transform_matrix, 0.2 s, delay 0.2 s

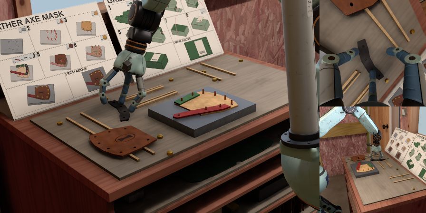R 523 204 44, 4 39 -92, 96 23 14, 73, tips 0 -45 146, 39 22 146, -39 22 146. Base. Camera -636 973 630, 72 -57 -40, -63 -77 -4
matrix: -0.269 0.962 0.036 0.523 0.889 0.234 0.394 0.204 0.371 0.138 -0.918 0.044; gripper: 0.073; thumb: 0.000 -0.045 0.146; index: 0.039 0.022 0.146; middle: -0.039 0.022 0.146
base: 0.000 0.000 0.000

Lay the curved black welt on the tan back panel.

matrix: -0.244 0.969 0.028 0.528 0.948 0.233 0.217 0.193 0.203 0.079 -0.976 0.052; gripper: 0.048; thumb: 0.000 -0.031 0.132; index: 0.027 0.016 0.133; middle: -0.026 0.015 0.132
